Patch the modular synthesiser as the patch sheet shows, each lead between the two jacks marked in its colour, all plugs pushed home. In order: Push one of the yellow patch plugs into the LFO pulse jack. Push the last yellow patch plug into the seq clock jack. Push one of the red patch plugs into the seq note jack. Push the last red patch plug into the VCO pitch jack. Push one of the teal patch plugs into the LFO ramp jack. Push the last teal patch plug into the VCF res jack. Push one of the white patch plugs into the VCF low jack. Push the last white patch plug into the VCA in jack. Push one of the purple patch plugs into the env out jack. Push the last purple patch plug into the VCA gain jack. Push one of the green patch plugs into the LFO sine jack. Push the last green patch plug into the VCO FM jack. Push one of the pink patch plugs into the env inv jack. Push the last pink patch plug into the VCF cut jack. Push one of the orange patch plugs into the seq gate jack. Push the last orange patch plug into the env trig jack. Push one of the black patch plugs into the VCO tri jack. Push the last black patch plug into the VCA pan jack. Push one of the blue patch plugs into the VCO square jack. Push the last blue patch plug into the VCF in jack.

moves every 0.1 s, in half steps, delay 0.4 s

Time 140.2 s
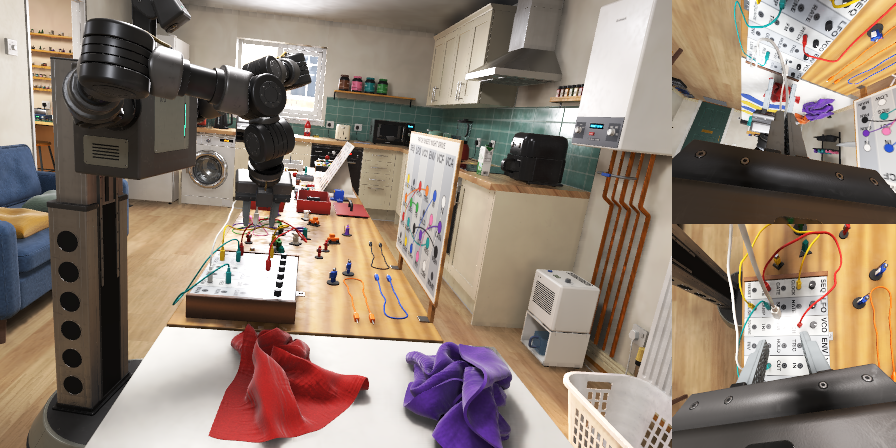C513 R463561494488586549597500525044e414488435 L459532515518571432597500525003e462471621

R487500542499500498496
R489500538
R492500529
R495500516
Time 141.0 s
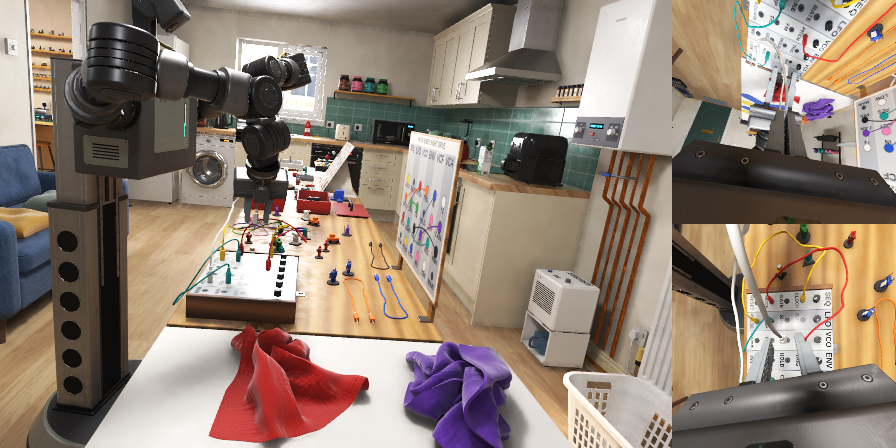C513 R460562503488587547597500525030e416488436 L459532515518571432597500525003e462471621

hold
hold
hold
hold
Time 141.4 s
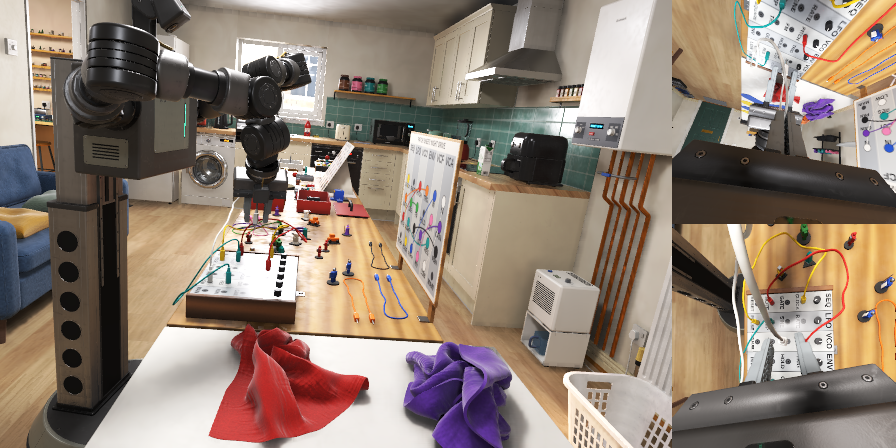C513 R460562503488587548597500525030e416488436 L459532515518571432597500525003e462471621

hold
hold
hold
hold
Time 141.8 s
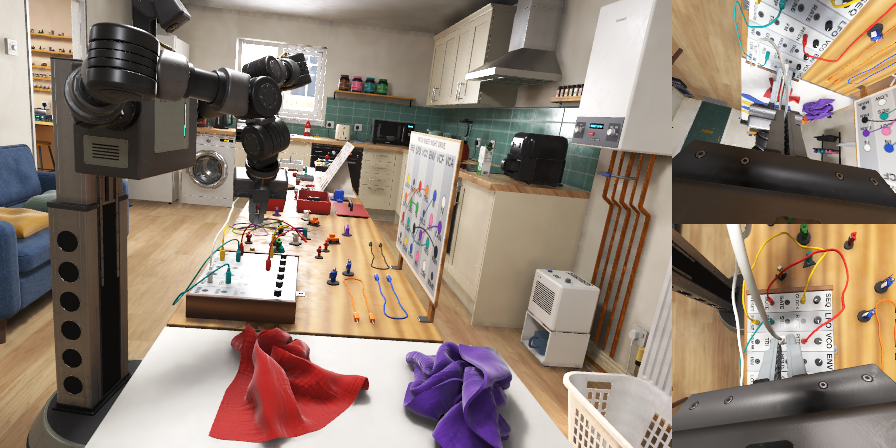C513 R460562503488587548597500525009e416488436 L459532515518571432597500525003e462471621

hold
hold
hold
hold
L500500500500500500523
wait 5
R501500494 L499494506
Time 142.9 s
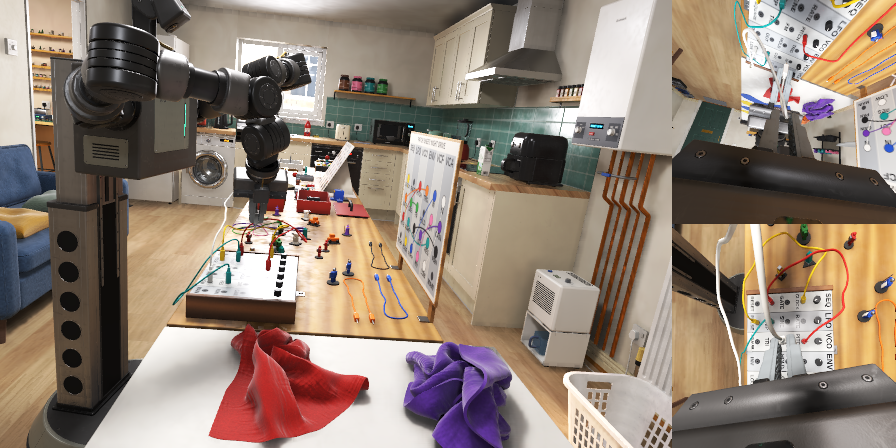C513 R460562503488587548597500525009e416488436 L459532515518571432597500525026e462471621

R504500482500502500500 L496482515
R511498464501506502500e487494492 L493472533500502500500
R517498447503508500500 L487468552503506500500
R522498430503510500500 L486480574507514502500
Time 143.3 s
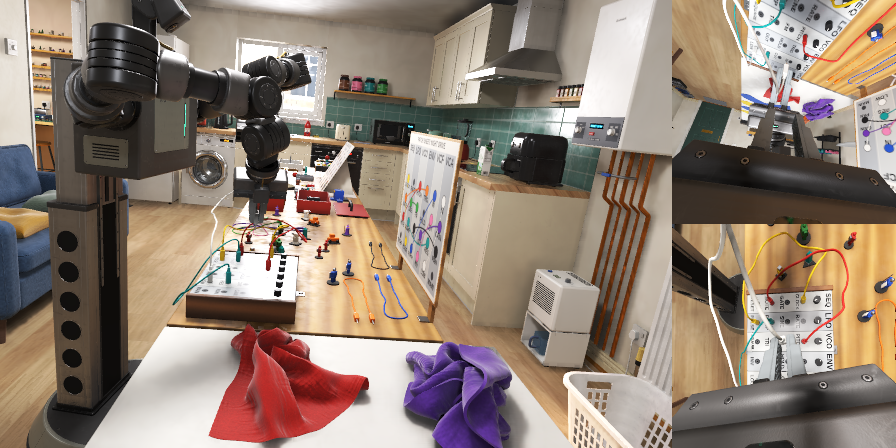C513 R460562503488587548597500525009e416489436 L459532515518571432597500525026e462471621

R526500415503512500500 L486514594514528502500e511500584
R531500406503514500500 L488548607520540503500e518522589
R533504402503514500500 L492568614524548502500e517528588
R529510410503512500500 L491572617524550502500e511528580
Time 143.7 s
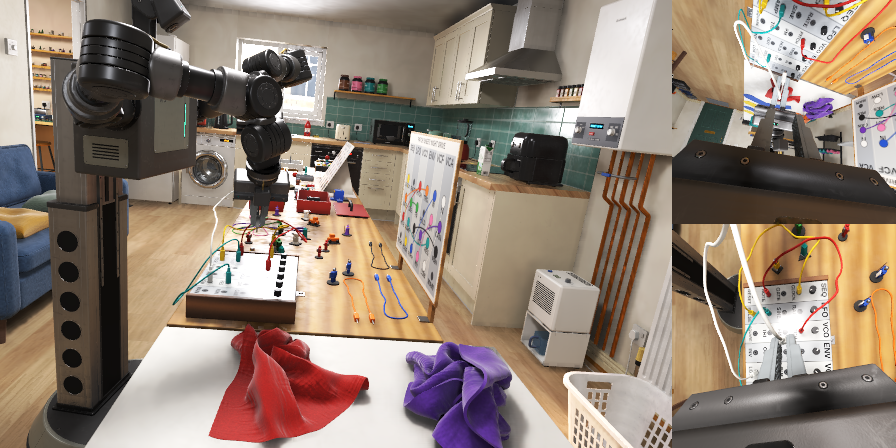C513 R463562494490586549598500520009e413488434 L457527524515572432598499521026e463467630

R521524429503510500500 L490572618524550499500
R514534449 L488572620525548496500
R509534468500504500500 L491570620525548493500
R505526481500504500500 L492570619524548492500
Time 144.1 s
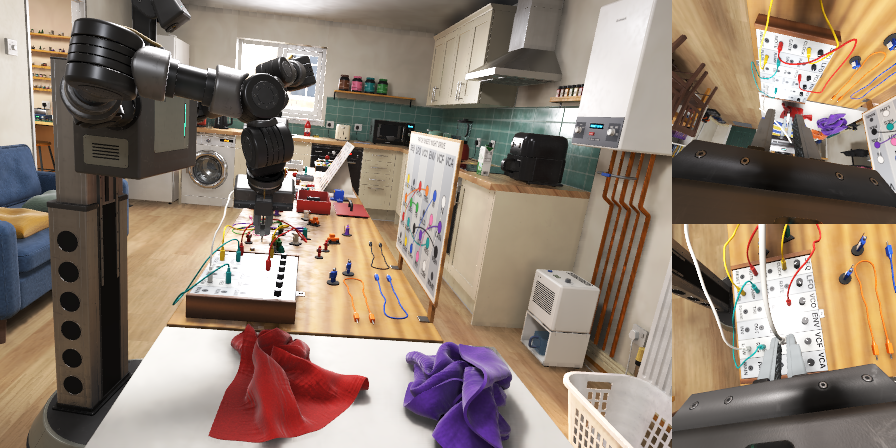C513 R469563476494585552599500512009e411489433 L455538545496581441600499493026e465471647

R504514492 L494570620524550492500e495502539
L494568620523550490500
L495566619520548487500
L497566618519548485500
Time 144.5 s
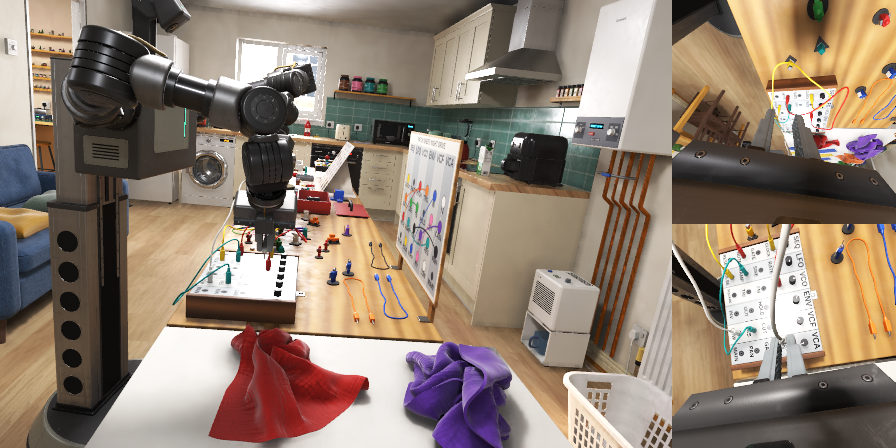C513 R471568468496584553600500508009e412491433 L453551568483589458592499462026e465475658

L498566620518548484500
L500564618517548482500e493506533
L499562621515548481500
L498558620514546479500
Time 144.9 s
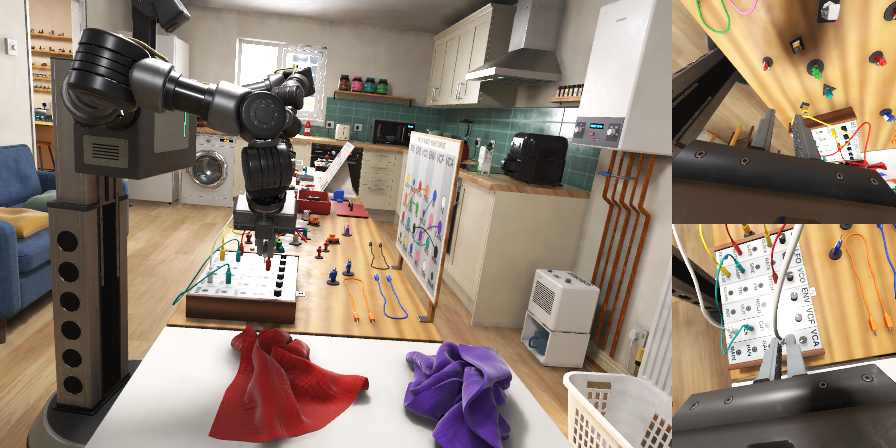C513 R471569468496584553600500507009e412492433 L452564591480595477575500434026e464476666

L498554617513544480500
L498548607511542482500
L499540594508536484500e483522551
L500532576505530486500e482518549
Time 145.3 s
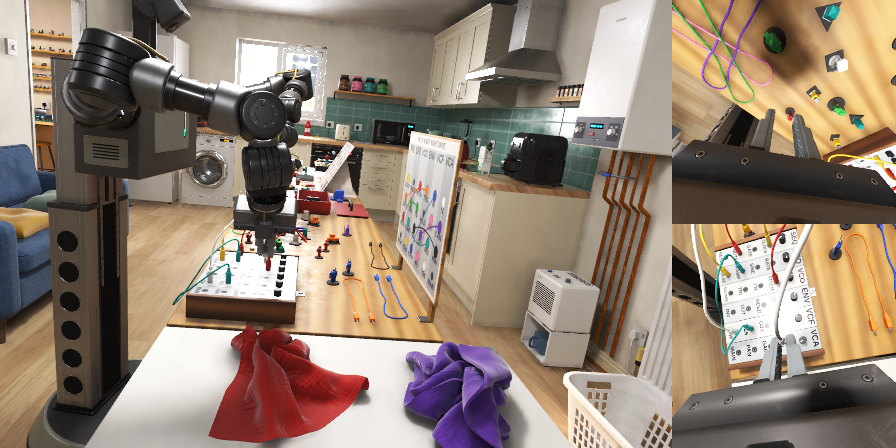C513 R471569468496584553600500507009e412492433 L452576614487599492551499414026e463479674

L501522554504522489500
L499516536502514493500
L499508516502506496500
L499502506
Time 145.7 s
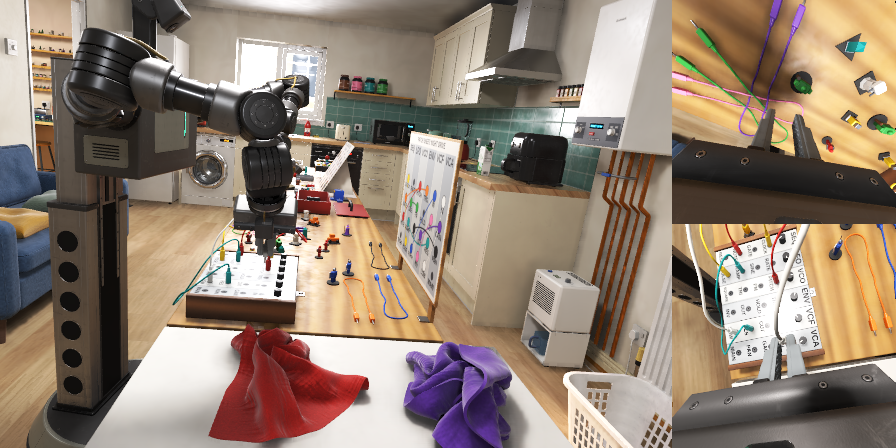C513 R471569468496584553600500507009e412492433 L451585632497600499528500404026e459483685

hold
hold
R498516501
R498534501
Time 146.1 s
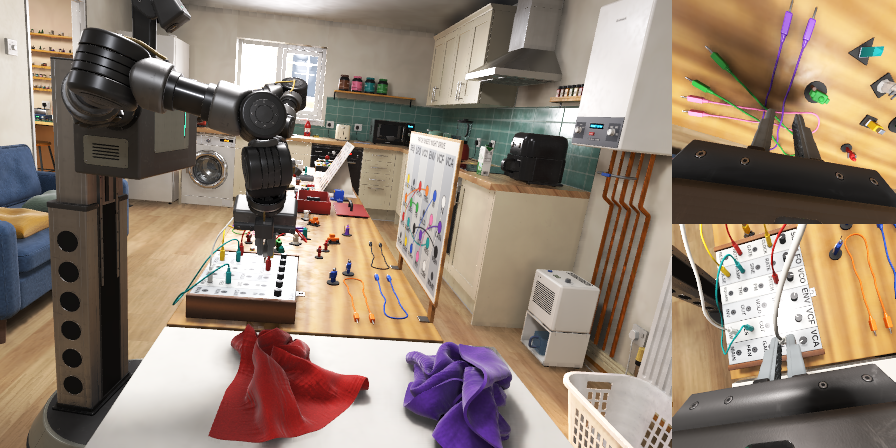C513 R471569468496584553600500507009e412492433 L451587637500600500522500402026e458485688

R499554498
R499560498
R499554498
R498540501500500497500
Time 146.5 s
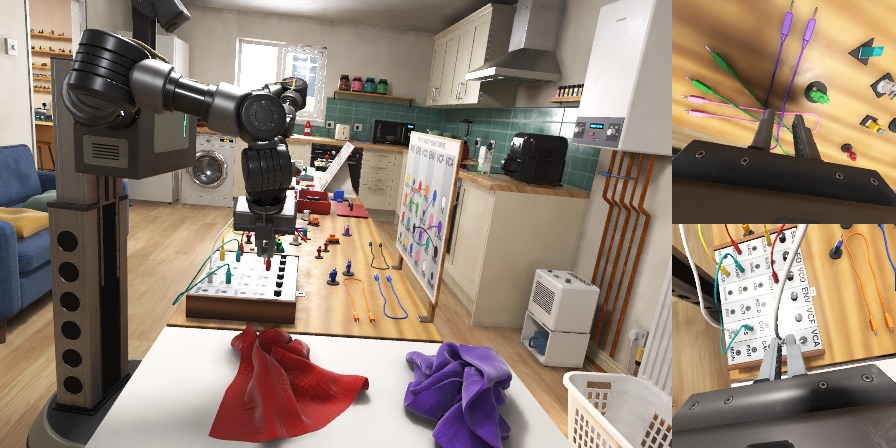C513 R471572468496584553600500508009e413493433 L451587637500600500522500402026e458485688

R500522500
hold
R500502500
hold
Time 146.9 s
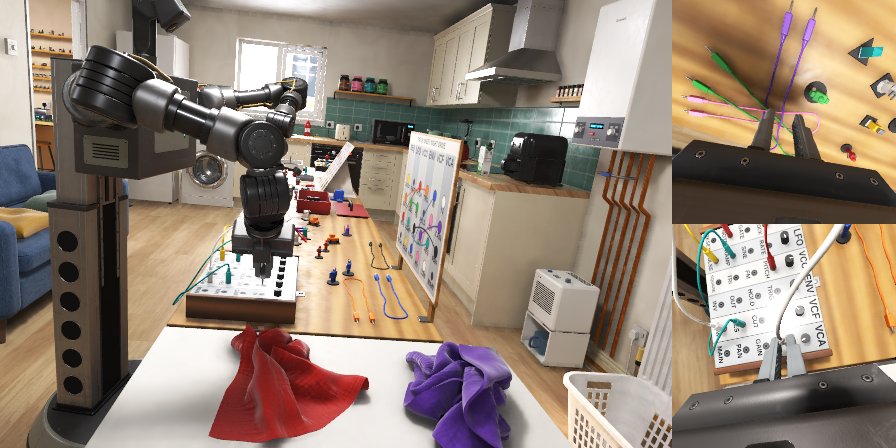C513 R471582468496584554600500508009e414499433 L451587637500600500522500402026e458485688

hold
hold
hold
hold
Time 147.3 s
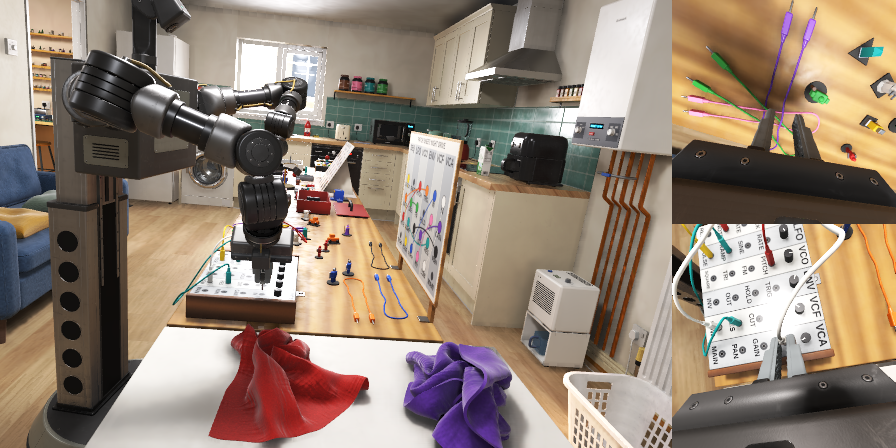C513 R471584468497584554600499508009e414500433 L451587637500600500522500402026e458485688

hold
hold
hold
hold
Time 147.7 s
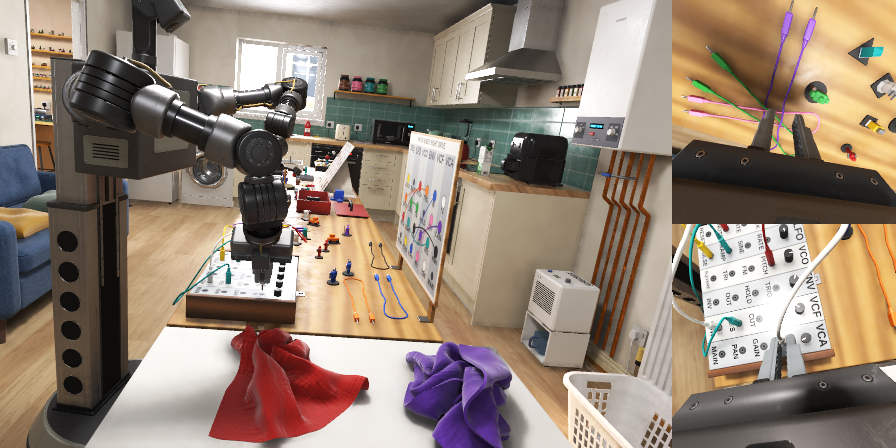C513 R471584468497584554600499508009e414500433 L451587637500600500522500402026e458485688

hold
hold
hold
R500502500
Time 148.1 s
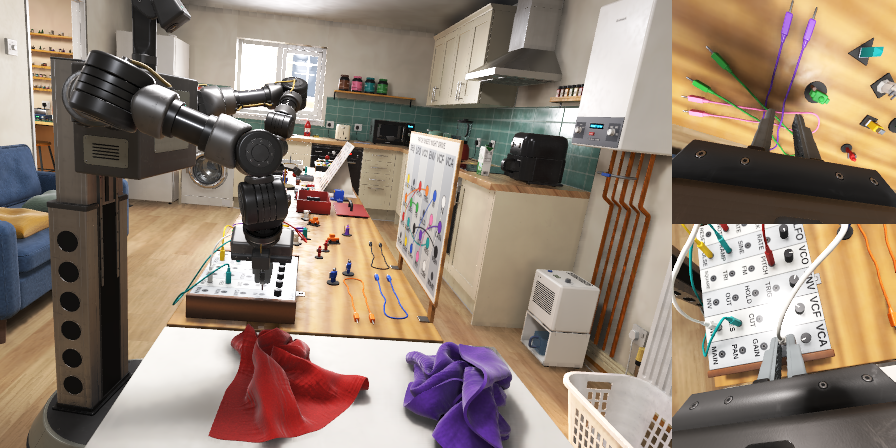C513 R471584468497584554600499508009e414500433 L451587637500600500522500402026e458485688

R500506500
R500510500
R500512500
R500512500
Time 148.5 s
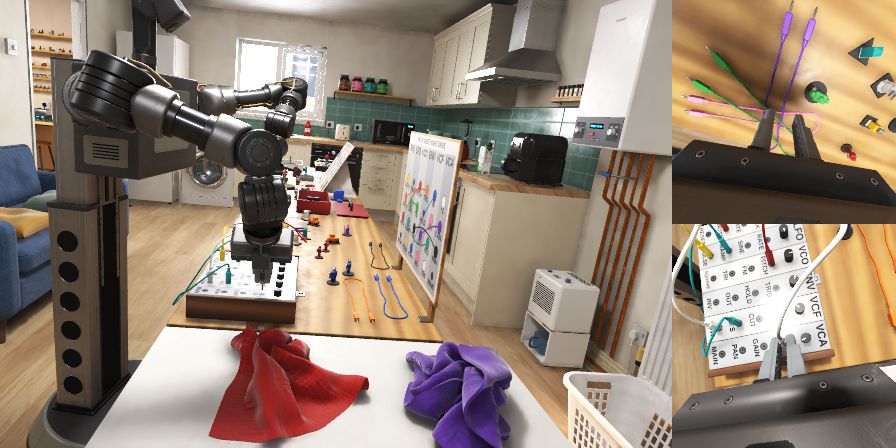C513 R471584468497584554600499508009e414500433 L451587637500600500522500402026e458485688

R500514500 L500502500500500500493
R500516500 L500514500
R500518500498500501500 L498530501
R500522500 L498546501
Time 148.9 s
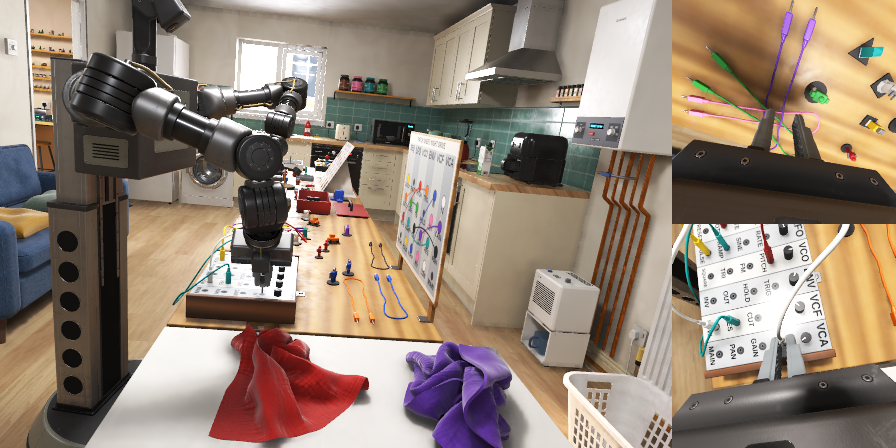C513 R471586468497584554600499508009e414501433 L451587637500600500522500402026e458485688

R500526500 L500554500e509554506
R500526500 L503552500e506560508
R500528500 L502546499e503556508
R500524500498500501500 L502538499
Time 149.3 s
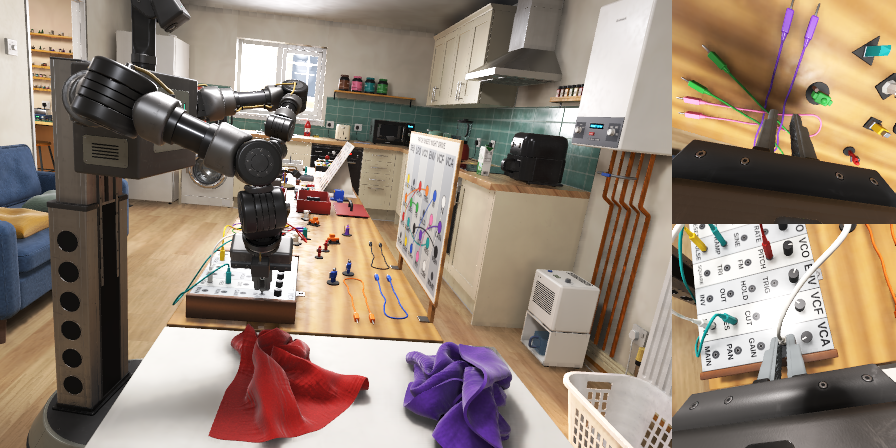C513 R471588468496584554600499508009e415502434 L451591637500600500522500402019e459489687

R500518500 L502530499
R500508500 L503518498
R500500500e499492498
R500498500e500486500
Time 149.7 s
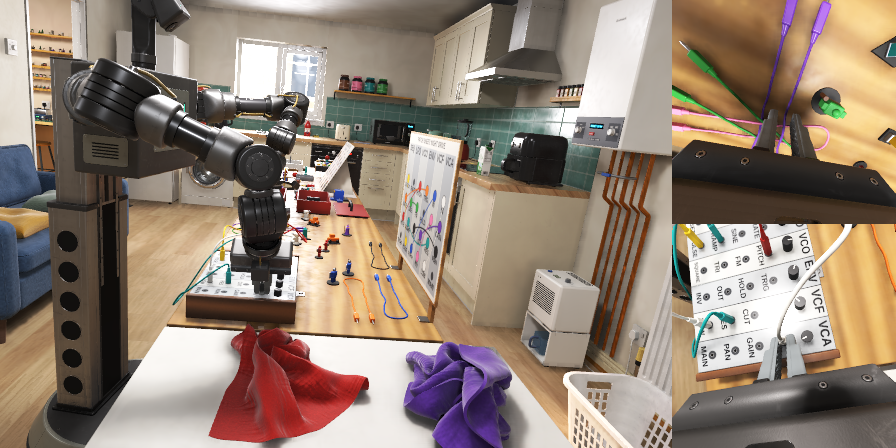C513 R471589468496584554600499508009e415503434 L451601637500600500522500402019e460500688

Re502490499
hold
L500500503500500500481
R500498500
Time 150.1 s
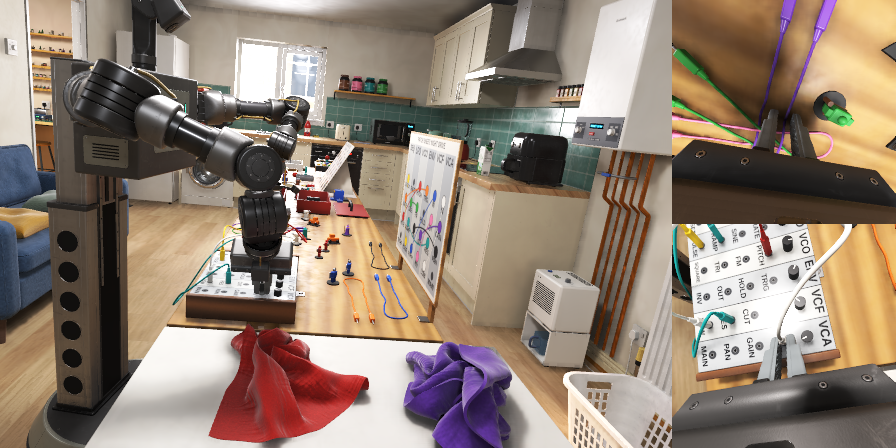C513 R471589468496584554600500508009e415502434 L451603637500600500522500402019e461502688

hold
hold
hold
hold
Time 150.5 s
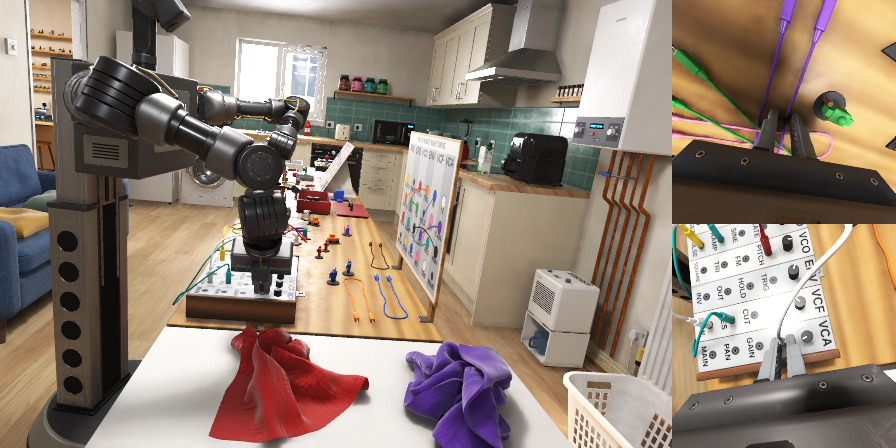C513 R471589468496584553600500508009e415502434 L451603637500600500522500402015e460502688

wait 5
R499496498
hold
hold
hold
R499496498500500500510
hold
hold
hold
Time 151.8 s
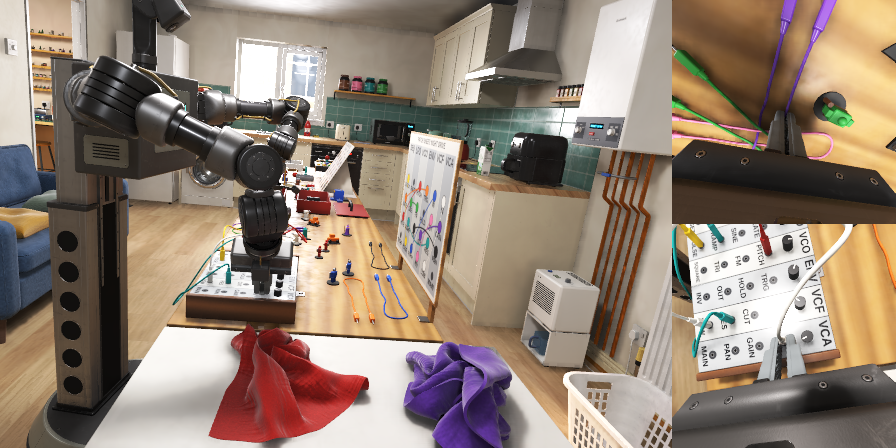C513 R471589468496585553600500508009e415502434 L451603637500600500522500402002e460502688

R500496497 L500494500
R500484490 L499478498
R501468482 L499460498
R501450474 L500446500
R501436469 L501438502500502500500
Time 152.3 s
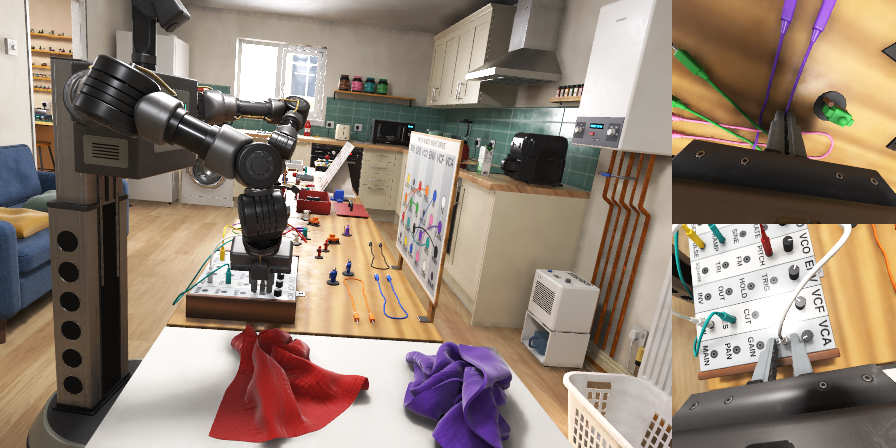C513 R471589467496584553600500508019e415501434 L451603637500600500522500402002e460502688

R502420466 L501434504498504501500
R504410479503498500500 L499436506498508501500e481442515
R512408516506496501500 L501436504498510501500
R516420558511492502521 L502436506501512502500
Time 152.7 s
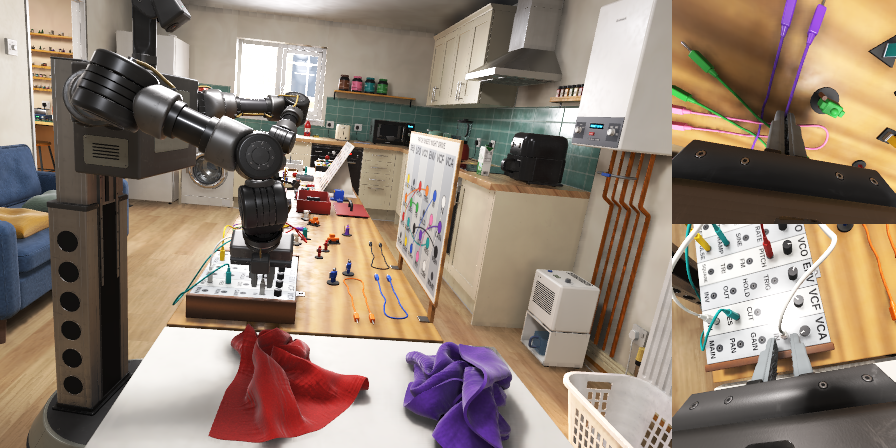C513 R471582464496584553600500508019e414497434 L451595637500600500522500402002e459494689

R521442594515488504500 L502436506500512503500
R525460612518488504540 L502436509500512503500
R526468623518486504536 L503436508498512501500
R525466622520488503540e537500529 L502436506501512502500
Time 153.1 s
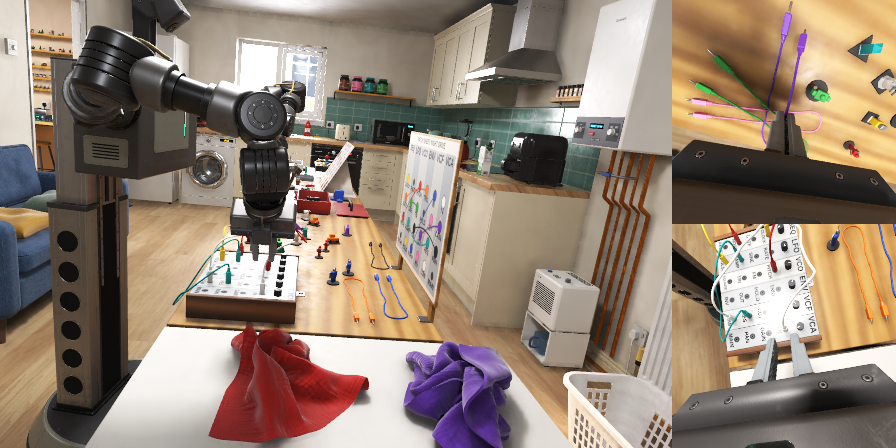C513 R473565462495583555600499509019e415489436 L451583638500600500517500401002e455484692

R522466621520488503528 L500436507501512502500
R522466619520488503535 L500436507501512502500
R522470614518488504500 L500436507498512501500e466456515
R523470606516490505500 L502436506498512501500e467456513
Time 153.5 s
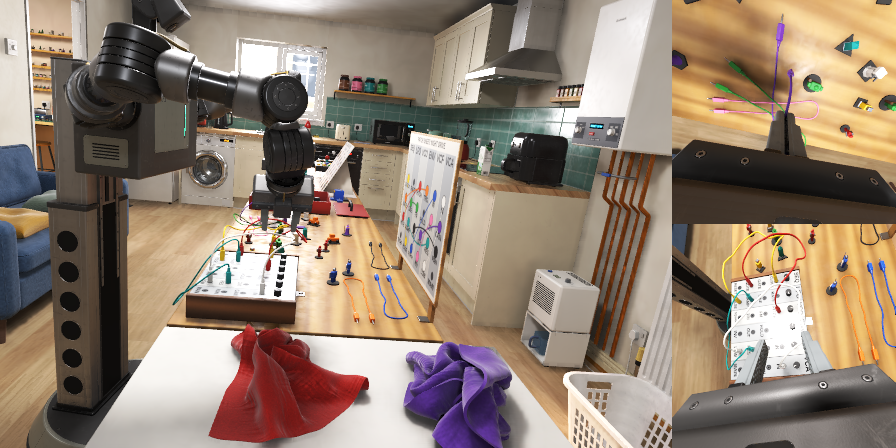C513 R477557484489576563598500517062e422488441 L452570640499600499509499400002e450475696

R519474591514492505500 L502436506500512503500e468460511
R514480575512492503500 L500436507500512503500e466462508
R511484554508494501500 L500436507500510503500e461452502
R507490535506496501500 L501438504501510502500e462450503
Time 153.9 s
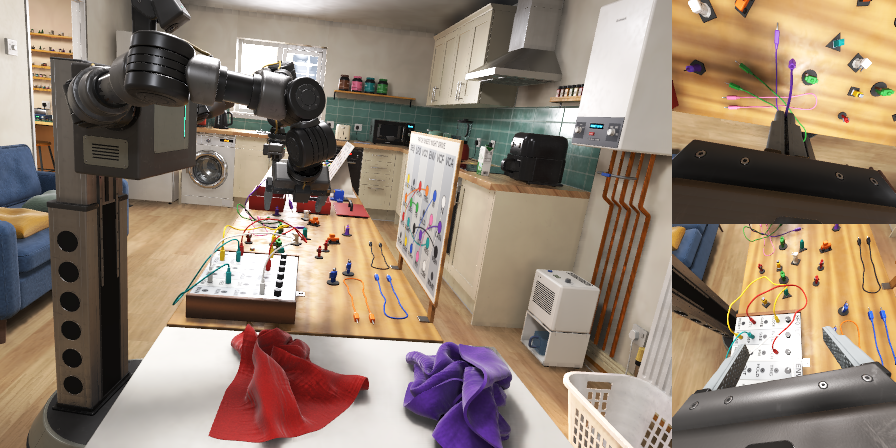C513 R481551506481568571597500525104e431489448 L452558641498600499501499400002e444466699

R503494518 L501448504501510502500e469460499
R501498504503500500500 L501462504e478476501
L501480502
L500492500500502500500
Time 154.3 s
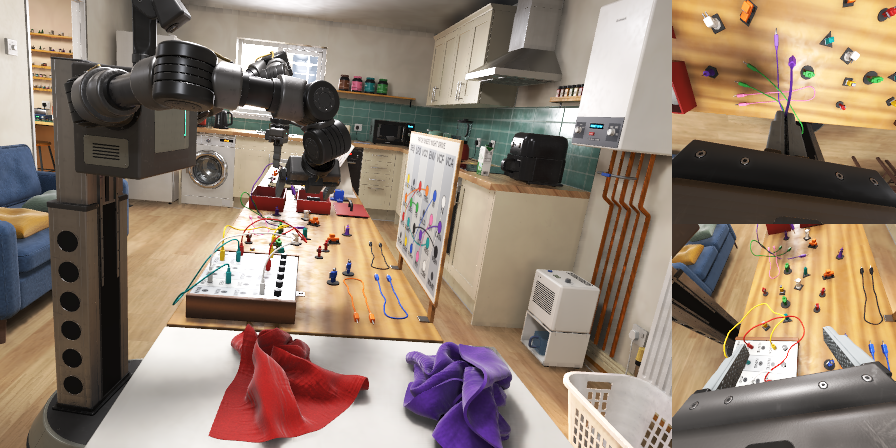C513 R484547519476563574595501530104e435491453 L452547642496600499494499400002e438460700

L500500500
hold
hold
hold
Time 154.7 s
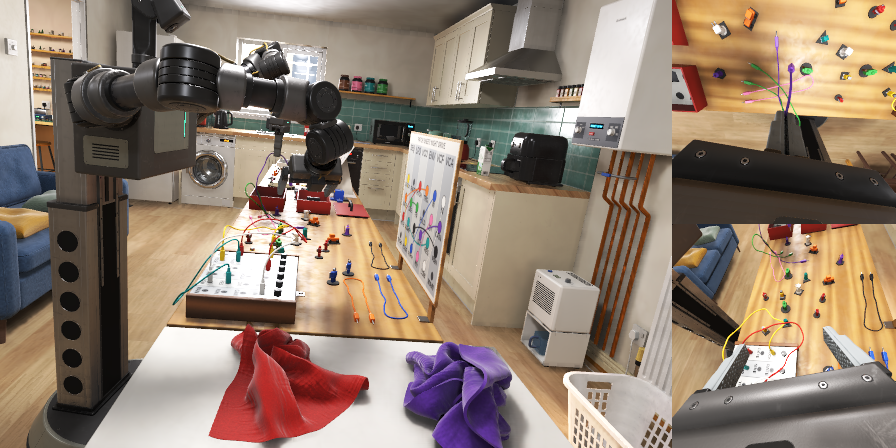C513 R484547521476561575595500531104e436491454 L452539643496600500489499401002e434455700

R500500500
L500500497 B500500501
R501500502 L502500496 B500500503
R502500506 L504500495 B500500506
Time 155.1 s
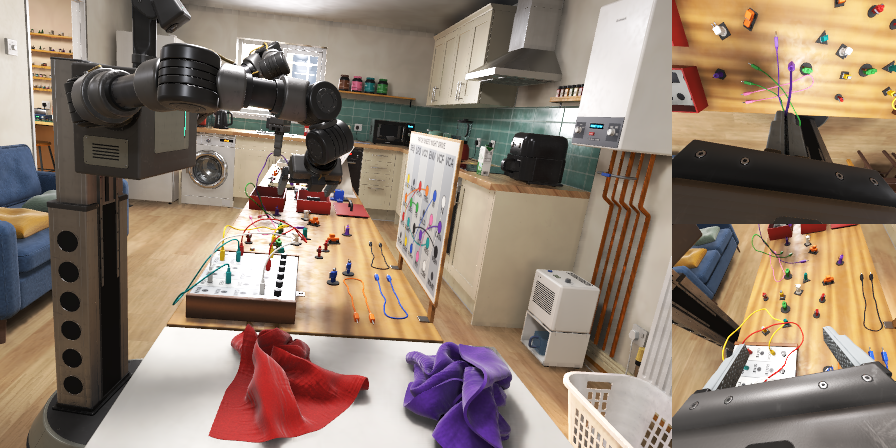C513 R484547521476561575595500530104e436491454 L452539643496600500488499401002e434455700

R504500512500498500500 L504500495500502500500 B500500509
R506500515500496500500 L505500494 B500500513
R506500515 L506500491500504500500 B500500515
R506498515499496498500 L509500486500504500500 B500500518
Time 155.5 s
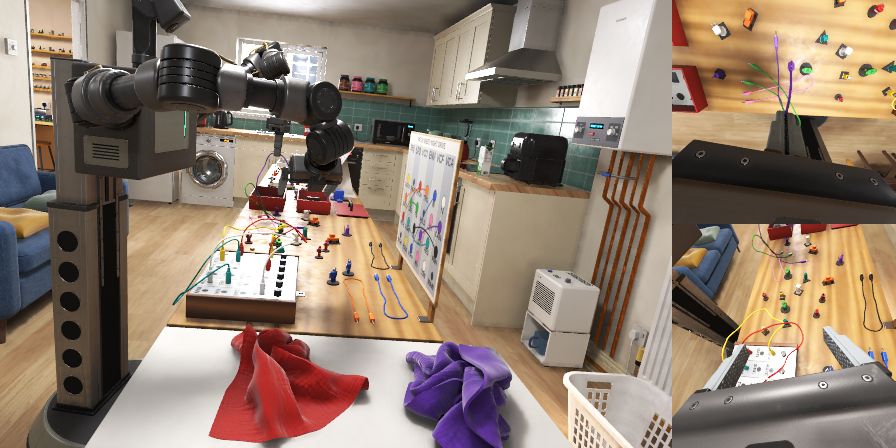C513 R485547522475561575595500531104e437491455 L452539643496600500489499401002e433455700

R504500512 L511498482500506500500 B500500519
R503500510500498500500 L515498476500506500500 B500500521
R502500509 L516498475500508500500 B500500522
R502498509500498500500 L518500471500508500500 B500500524
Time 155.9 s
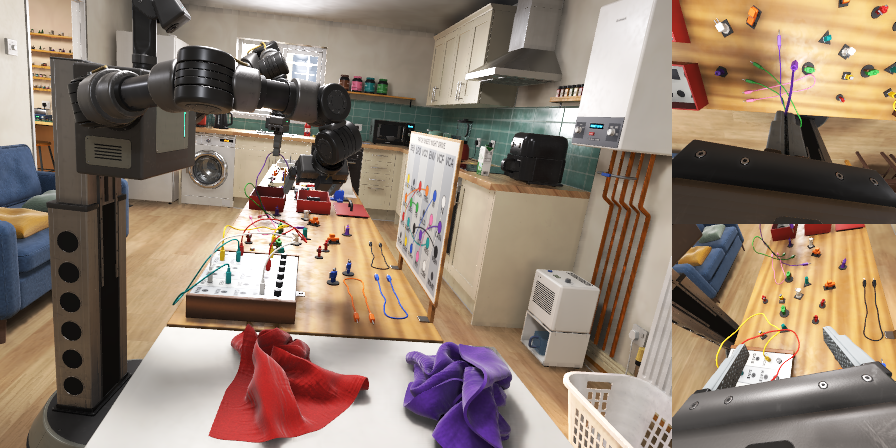C513 R488547529471561574593500536104e444491461 L451539645496600500491499400002e430454701

R502500509 L520500470499508498500 B500500524
L520500467499510498500 B500500525
L520500467500510500500 B500500524
L522500466500510500500 B500500523
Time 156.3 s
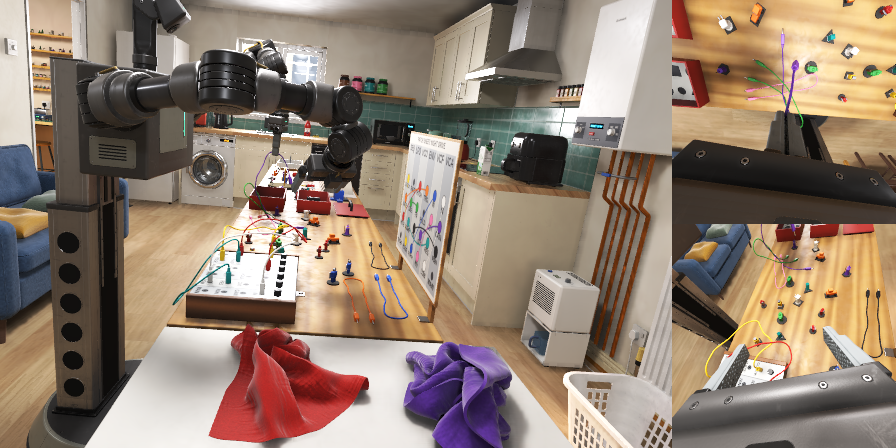C513 R491547540466562571590500543104e453491469 L450539646496600500492499400002e426453701

R500500497 L522500466500510500500e523490465 B500500522
R499500496 L520498467499510498500 B500500520
R498498494 L520498470500508500500 B500500519
R497500492500502500500 L518500471500508500500 B500500517
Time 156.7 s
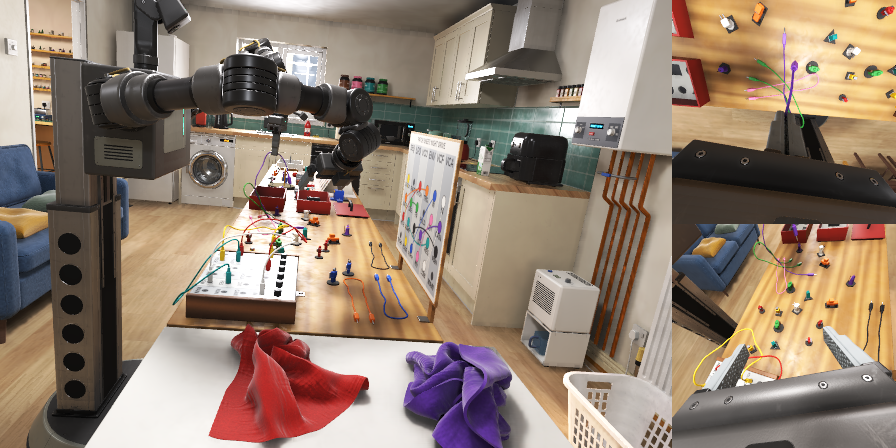C513 R494547551461562568587500550104e461490477 L449539647496600500493499400002e423453700

R498498491 L517500472500508500500 B500500514
R499500488500502500500 L515500474500508500500 B500500511
R499500486500502500500 L513500478500506500500 B500500508
R498500484500504500500 L511500482500504500500 B500500506
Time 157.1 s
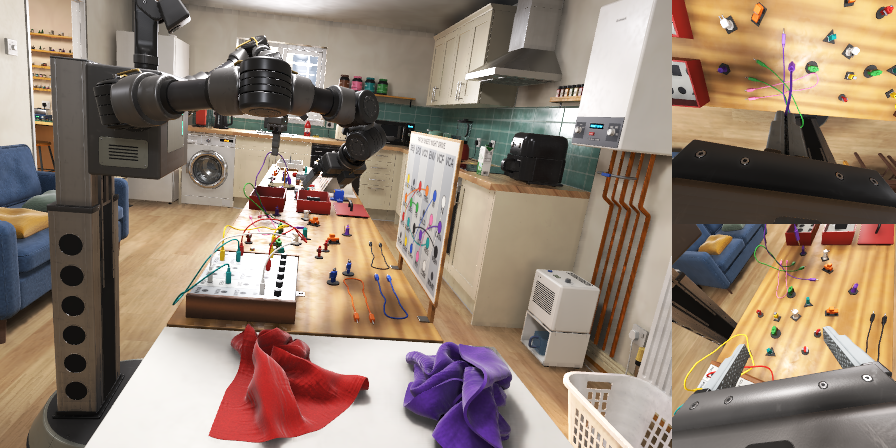C513 R495547558457562566584500555104e466490482 L450539647496600500493499400002e421451698

R496500485 L508500487500504500500
R496498485 L507498490
R498500487500502500500 L506500491500502500500
R498500491 L504500495500502500500
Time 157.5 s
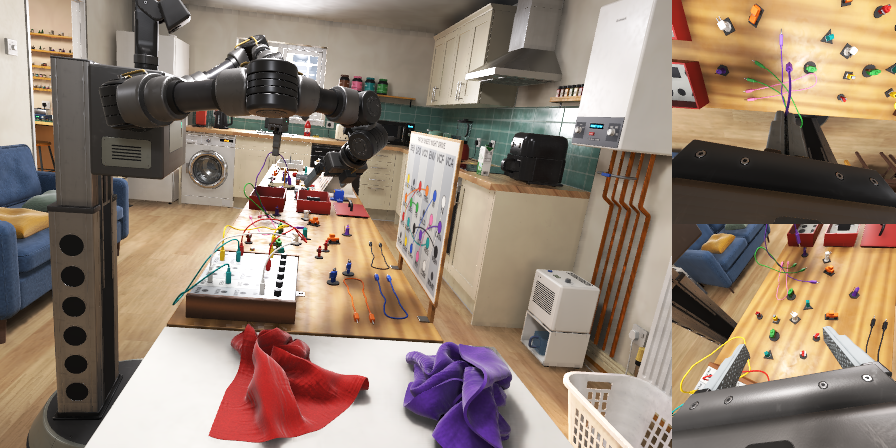C513 R496547560456562565583500556104e467491483 L451539645496600500491499400002e421451695

R499500496
hold
hold
hold
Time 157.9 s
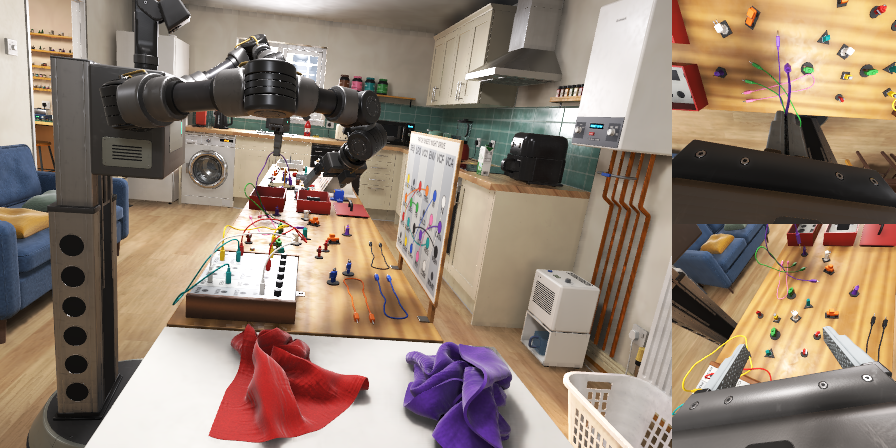C513 R495547558457562566584500555104e466491480 L452539643496600500490499401002e422451693

hold
hold
hold
R488502514500504500480
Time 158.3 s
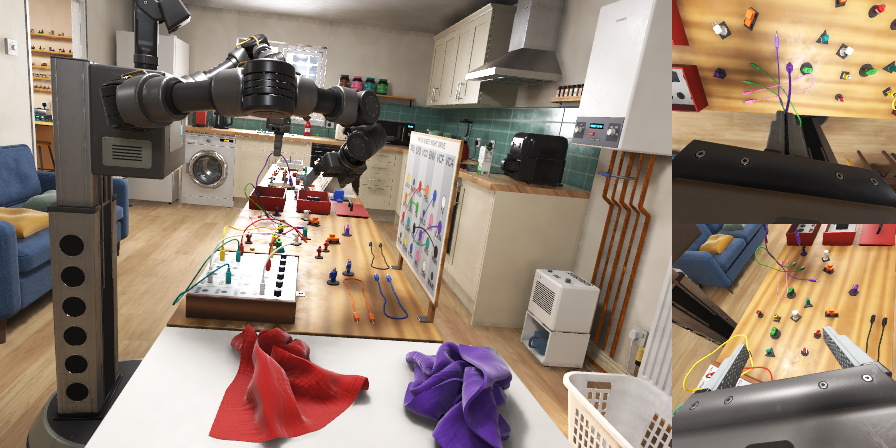C513 R495547557457562566584500554104e466491480 L452539643496600500489499401002e422451693

R477504530500510500500
R461508547500518500500
R452508562499524498500
R440510576499530498500
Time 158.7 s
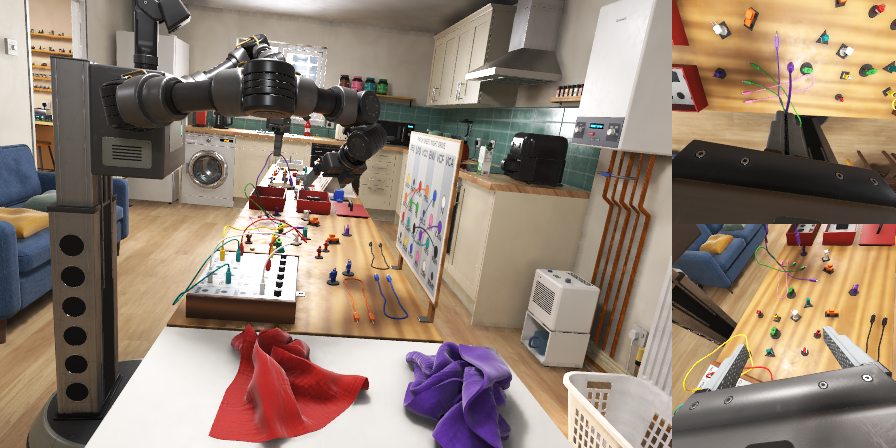C513 R495547558458562566584500554104e466492480 L452539643496600500489499401002e422451693

R432510589500534500500
R425512597500536500500e501542494
R421512601500538500500e508534514
R421510601500538500500e519526535
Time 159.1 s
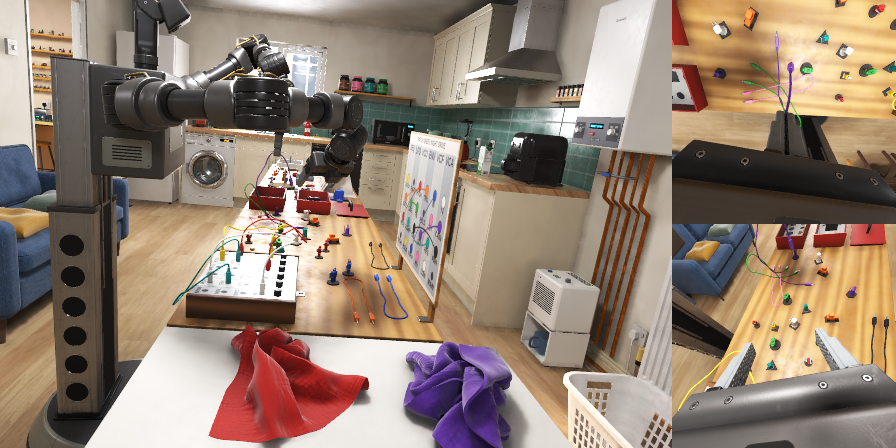C513 R488548567466563570590500544084e464498474 L452539643496600500489499401002e422451693

R421512601500538500500e529524558
R422512599500538500500e538512579
R421514598500538500500e542502609
R421514598500538500500e545492639
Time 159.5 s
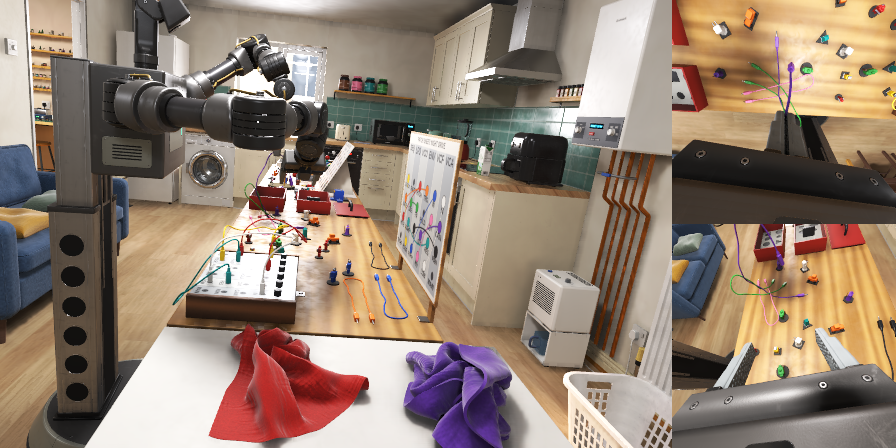C513 R472551588486563576598500518084e465508474 L452539643496600500489499401002e422451693

R424514595500538500500e541474667
R429512592500536500500e528450689
R434508585499532498500e509428704
R446512578497528500500
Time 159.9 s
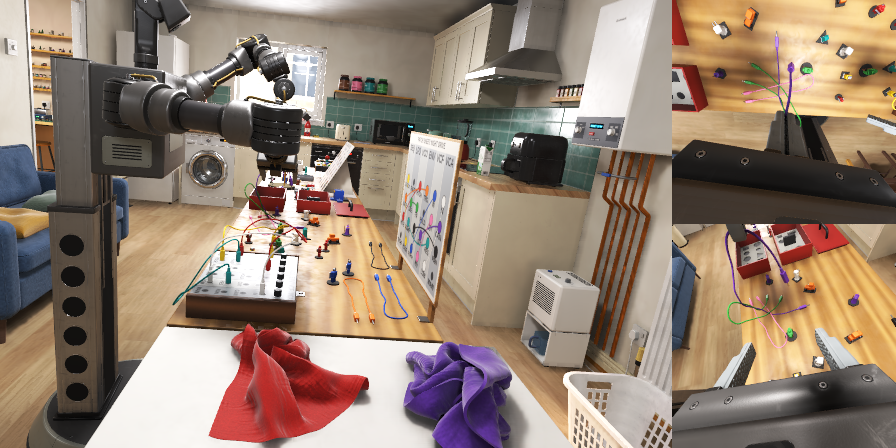C513 R459553604503564577600500496084e470509487 L452539643496600500489499401002e422451693

R462512572500522500500
R483514571500514500500
R498514570500508500500
R512516569
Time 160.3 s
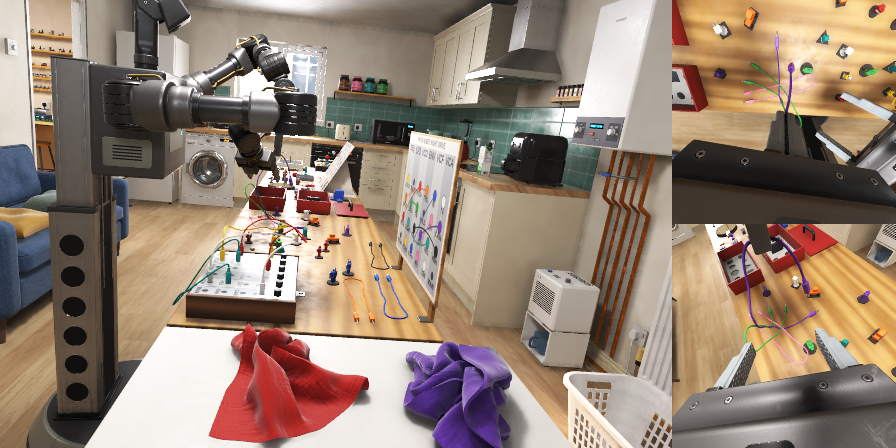C513 R444556623522564574596499472084e475498531 L452539643496600500489499401002e423451693

R515516566
R514514555
R510508540501500502460
R507504522501500502460
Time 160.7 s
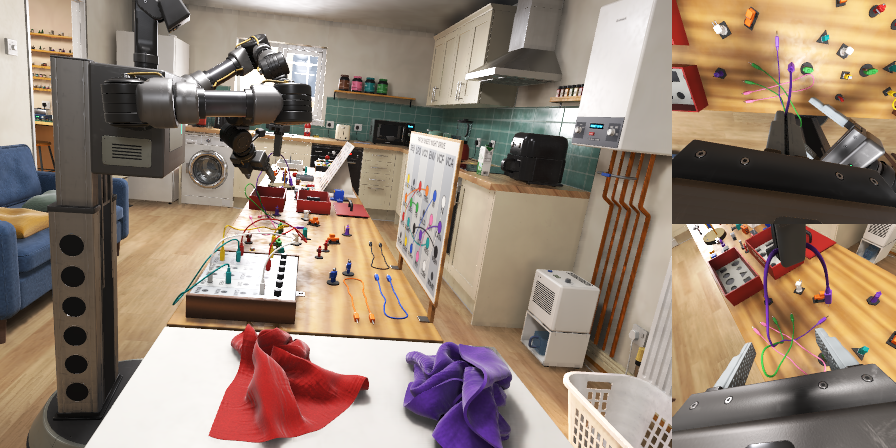C513 R442559637527564572594499465084e471498549 L452539643496600500489499401002e423451693

R503500508500500500460
R500500500500500500460
R499498498500500500460
R500500500500500500470
